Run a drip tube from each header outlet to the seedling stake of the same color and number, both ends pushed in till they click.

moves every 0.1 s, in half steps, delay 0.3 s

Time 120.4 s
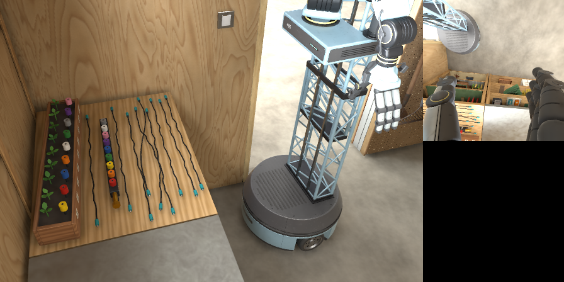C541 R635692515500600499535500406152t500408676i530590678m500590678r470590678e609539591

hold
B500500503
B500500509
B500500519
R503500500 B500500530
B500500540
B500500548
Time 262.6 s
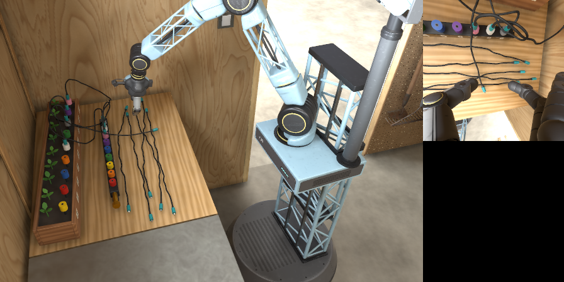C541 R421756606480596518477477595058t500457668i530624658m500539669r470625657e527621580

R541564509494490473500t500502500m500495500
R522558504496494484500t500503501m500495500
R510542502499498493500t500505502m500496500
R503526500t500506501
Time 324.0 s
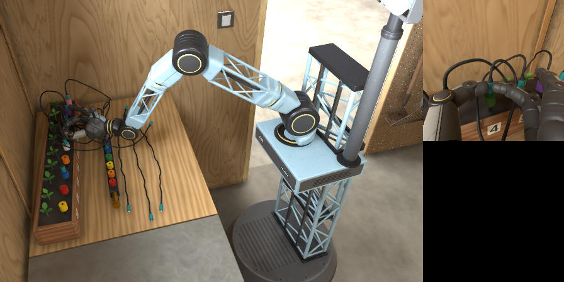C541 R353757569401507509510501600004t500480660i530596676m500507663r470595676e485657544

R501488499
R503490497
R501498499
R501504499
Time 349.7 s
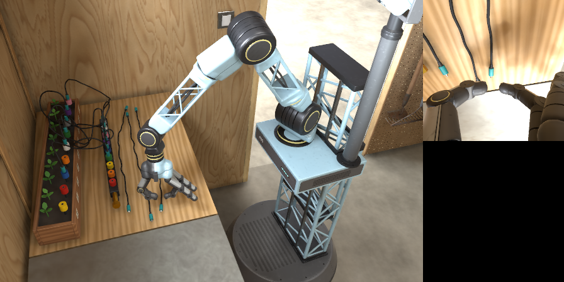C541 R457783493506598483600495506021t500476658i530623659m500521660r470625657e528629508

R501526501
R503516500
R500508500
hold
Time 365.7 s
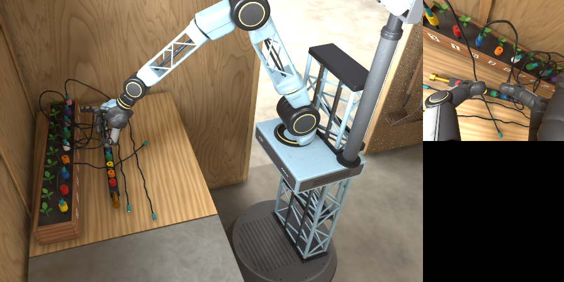C541 R398742539442581493451471582024t500474658i530625656m500521660r470625657e531616545

R570512585520482471500t500501501m500505502
R567518579521484470500r500503497
R559530573523484468500t500500501m500504501
R547542566523482468500
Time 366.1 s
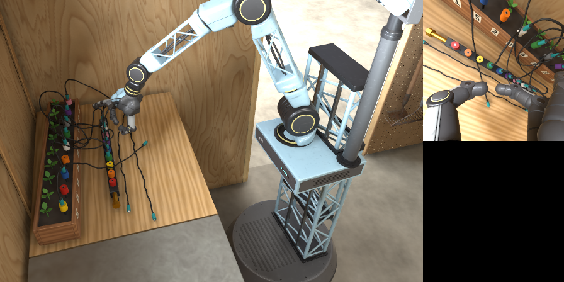C541 R414745560462593498431473568015t500477657i530622659m500515658r470623659e535614551

R533558557523482468500
R522572551520484468500
R512588540517484471500
R507592531512486475500
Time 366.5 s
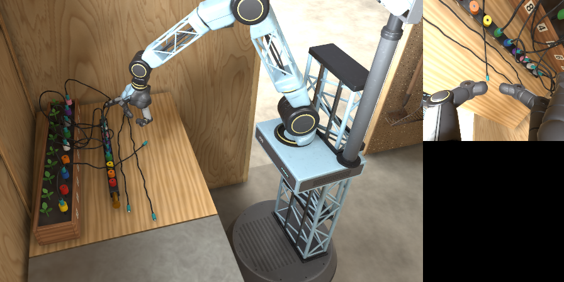C541 R426752576482598509419480554021t500477658i530624657m500521660r470624657e529617551

R503580521508490482500
R502560511506494489500
R501540504
R500524500
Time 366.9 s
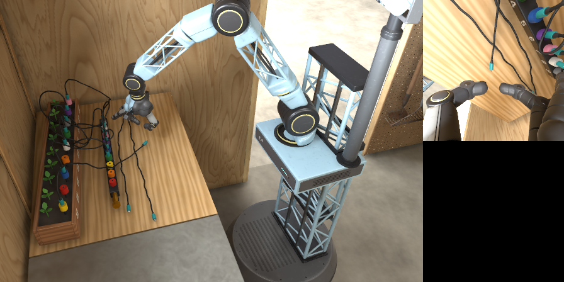C541 R429770584500598519410492544021t500476658i530624657m500521660r470624657e513628549

R500510500
hold
R501500499500498500500
hold
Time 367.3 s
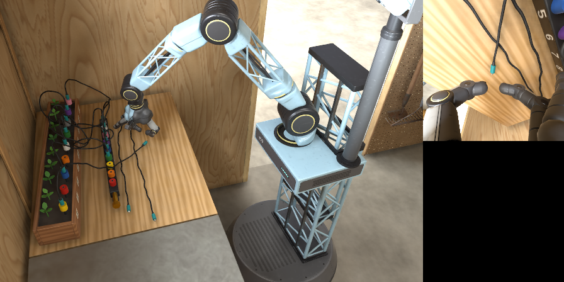C541 R430778585503598521409494542021t500476658i530624657m500521660r470624657e509631548

R500500500500500500500
R499504499
R497522497497504503500
R496542496496504504500
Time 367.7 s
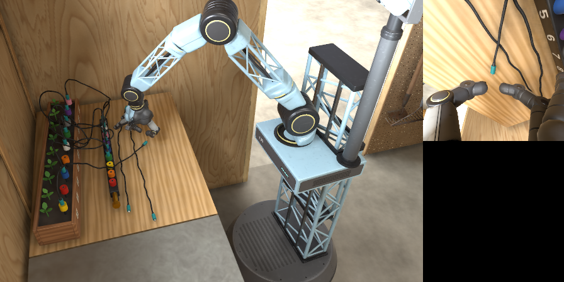C541 R430778585503598521409494541021t500476658i530624657m500521660r470624657e509631548

R496558498494506503500
R496562498494506503500
R497554497496504504500
R500538497
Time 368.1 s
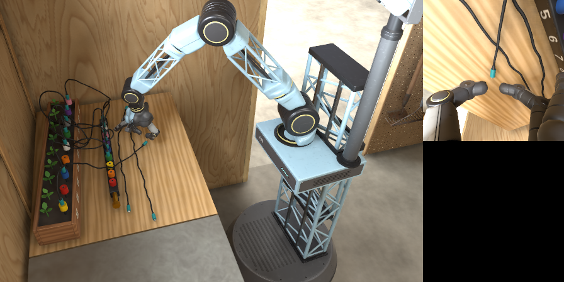C541 R429784585502598519410494543021t500476658i530624657m500521660r470624657e505634549

R501524499
R500514500
R499508501t500501500
Rt500504501m500497500
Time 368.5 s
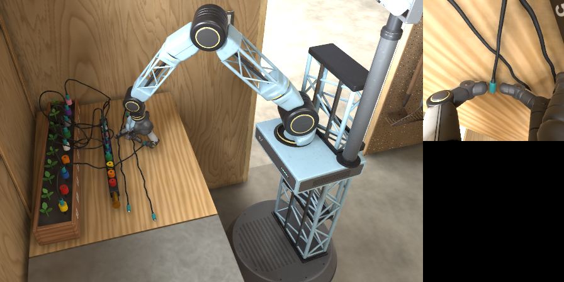C541 R429794584501599516411493546021t500476658i530624657m500521660r470624657e500638550

Rt500504501m500495500
hold
Rt500502501m500495500
Rt500502501m500495500
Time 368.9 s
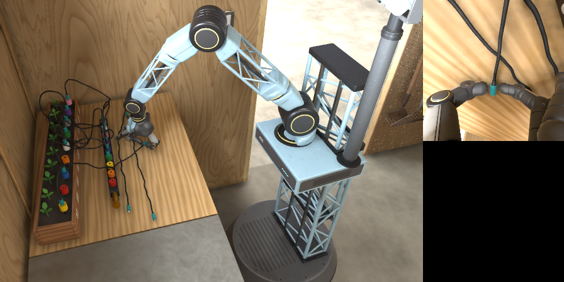C541 R429795584501599516411494546019t500478656i530624657m500521660r470624657e500639551

hold
Rt500498501m500499500
R501506501t500508496i500496503m500484491r500497503
Rt500517490i500493506m500471479r500495505
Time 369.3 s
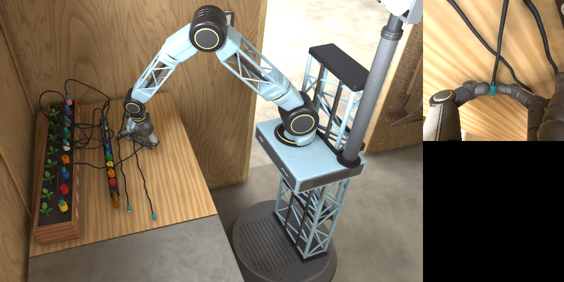C541 R428795584501599516411493546010t500481657i530624657m500515660r470624657e500639551

Rt500524486i500492506m500464471r500493506
Rr500492506
Rt500523486i500492506r500492506
Rt500523485r500492506
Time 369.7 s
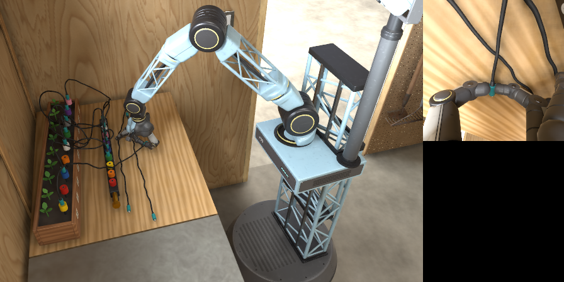C541 R428795584500599516411493546005t500483656i530622659m500511658r470620661e500639551

Ri500492506m500464471r500492505
Rt500523485r500492505
R501500501r500492505
R501492501t500524485r500492505
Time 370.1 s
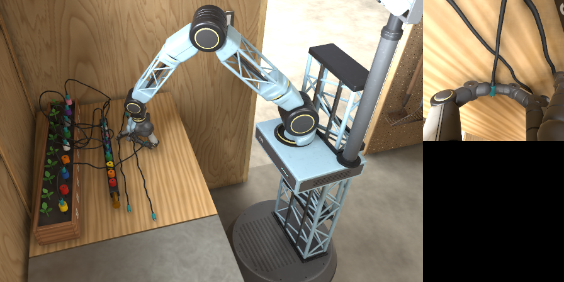C541 R428795584500599516411492546005t500484656i530621660m500512659r470610668e500638551

R503476500i500492506m500463470r500492505
R503458500t500524484i500492506r500494503
R512436508498506504500t500521487i500492505m500466475r500496502
R530420518497514511500t500518489i500492505m500470479r500494503
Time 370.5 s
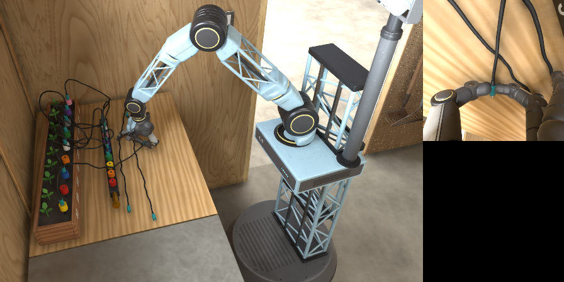C541 R428794584500599516411492546004t500484656i530617663m500512659r470602673e501638550

R546414526496520520500t500515491i500492505m500474483r500492503
R548420526495524524500t500512493i500492505m500479487r500495502
R536428521495528527500t500512494i500492504m500480488
R516434518495528527500t500513493i500491504m500478486
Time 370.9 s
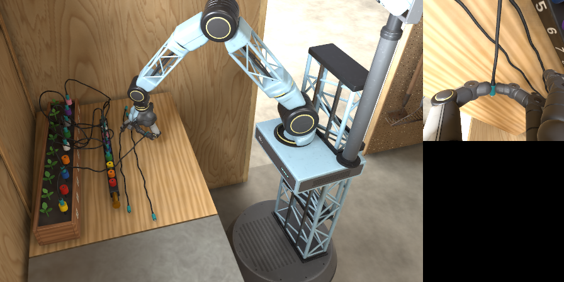C541 R433780587496599515415488552005t500484657i530607669m500512660r470595677e510630551

R488436508496524528500t500514491i500493504m500476484r500501499
R456436499494522529500t500517490m500473481r500502499
R433440488496522531500t500519488i500498501m500470478
R416446479496520531500t500520487m500468476r500502499
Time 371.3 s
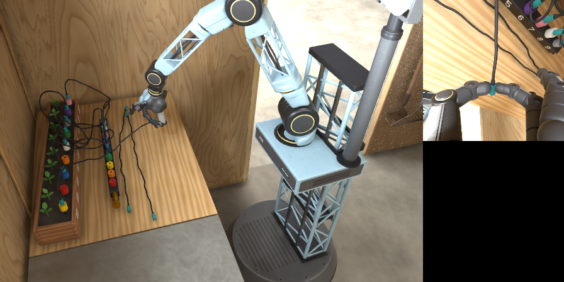C541 R437763591476596514432473569005t500484657i530596675m500512660r470592678e532616554

R414458471494518532500t500521486m500467474
R419468468494516535500t500523484i500501500m500464471
R433480469494514538500t500524483m500463469
R448490466494514538500
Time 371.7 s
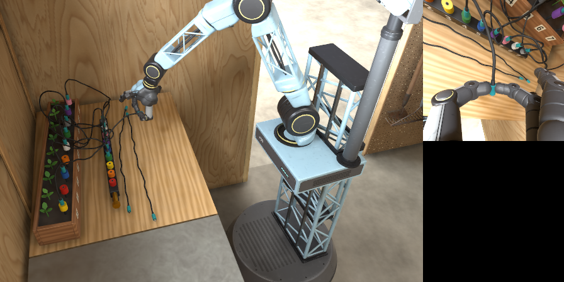C541 R421751587458589515450463579004t500484657i530593677m500512660r470594677e535614551

R462496470493516536500
R473500468493516536500
R485498465493516536500
R495496462491516535500
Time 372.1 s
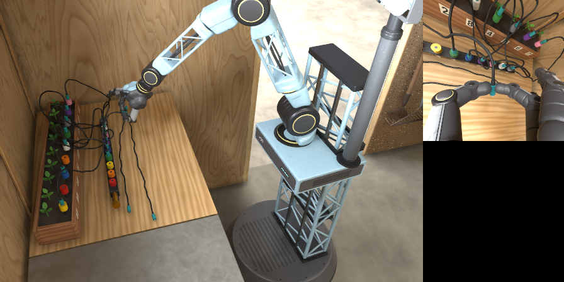C541 R409748581440578516468458584004t500484657i530595677m500512660r470594676e534615549

R503496456489514535500t500522485i500499500m500465472
R511496452487514536500m500466473r500499500
R518500448486514535500m500465472e491506484
R524504446484514533500t500524483m500462469r500501500e484510477
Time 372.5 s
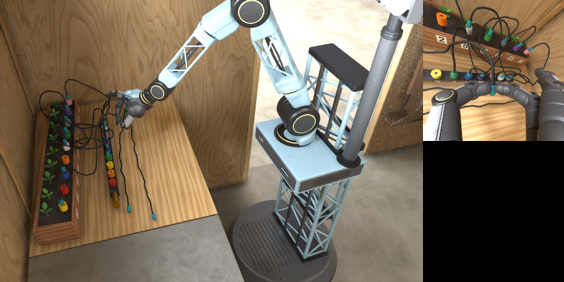C541 R406747573423560520491458590004t500484657i530594677m500512660r470594676e533616548

R527512443484512533500i500501500r500501500e473516473
R528518447484512533500
R519526447484512533500
R507532445483512535500
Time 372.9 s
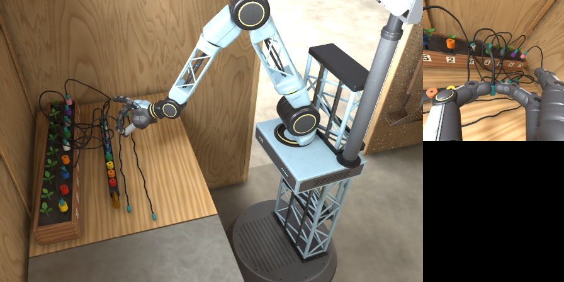C541 R411747562412542523510469595004t500484657i530594677m500512660r470595676e530617544

R484542444483510532500
R467550443484506530500
R456556448485504528500m500463469
R455560457488504522500t500523484m500464470
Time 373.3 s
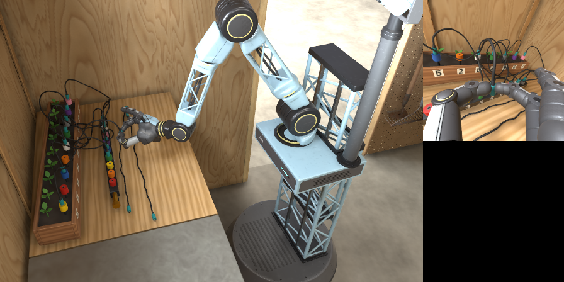C541 R412752550407524526523485596004t500484657i530595677m500512660r470594676e517627535

R460558471491502517500t500524482m500463468
R470548484494500511500t500522485i500498500m500465472r500498501
R479536495497500506500t500519487i500496501m500469476r500495502
R489522499t500516490i500494502m500473481r500493503
